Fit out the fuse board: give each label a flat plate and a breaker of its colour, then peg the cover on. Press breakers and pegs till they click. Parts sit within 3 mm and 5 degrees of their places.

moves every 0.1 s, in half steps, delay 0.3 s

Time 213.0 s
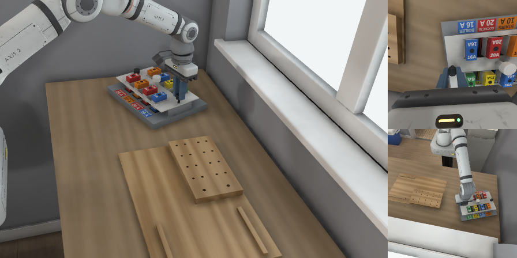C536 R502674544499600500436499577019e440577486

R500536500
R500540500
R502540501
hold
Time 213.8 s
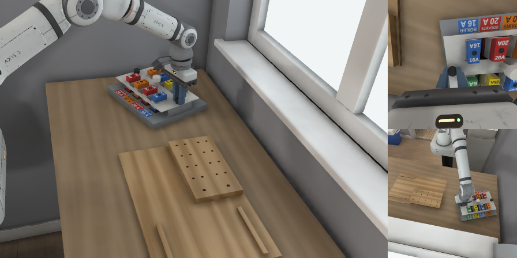C536 R502678544500600501437499577019e441579486

R500500500
R502498501
hold
R502496501
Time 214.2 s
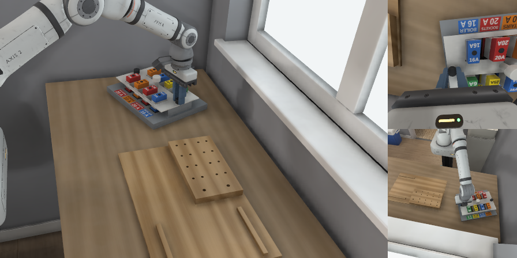C536 R502678544500600501437499577019e441579486

hold
hold
R500496500500500500514
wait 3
R500500500
hold
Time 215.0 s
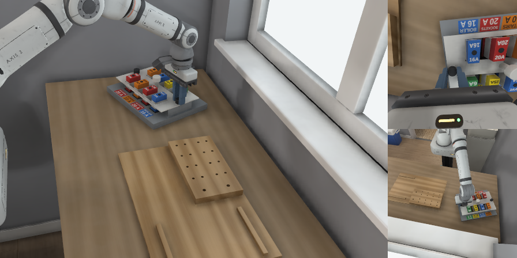C536 R502678544499600500436499577026e441579486

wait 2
R500490500
R500476500500500500540
R500452500500500500540
R499434498500500500540
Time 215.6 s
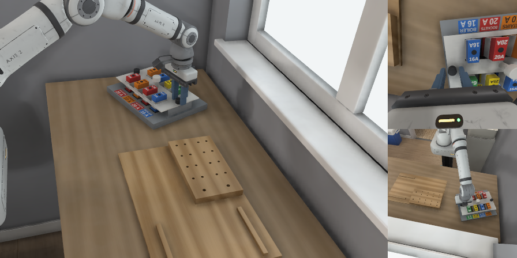C536 R502677544499600500436499577033e441579486

R492424491500500500540
R482426484500500500540
R462440467500500500540
R444456450500500500540
